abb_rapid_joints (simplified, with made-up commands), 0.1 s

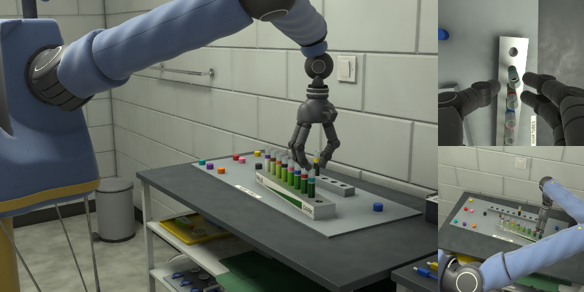R joints 131 59 -134 110 -78 18 -32, 670 -475 153, -4 1 -100, -97 22 4, 30, tips 0 -27 177, 15 26 179, -15 25 178. Torso joints 628. Camera -297 -1522 523, 52 83 -22, 84 -54 -3
MoveAbsJ [130.6,58.8,-133.6,110.2,-77.7,17.6,-32.2], v10, fine, tool0;
g_MoveTo 29.8;
Set_thumb [0.0,-26.6,176.7];
Set_index [15.2,25.9,178.5];
Set_middle [-15.2,25.5,177.9];
Set_torso [628.4];

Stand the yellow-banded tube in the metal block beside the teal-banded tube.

MoveAbsJ [129.4,54.8,-132.2,107.9,-76.6,19.3,-31.8], v200, fine, tool0;
g_MoveTo 31.8;
Set_thumb [0.0,-27.3,176.6];
Set_index [15.2,26.8,178.5];
Set_middle [-15.2,25.6,177.9];
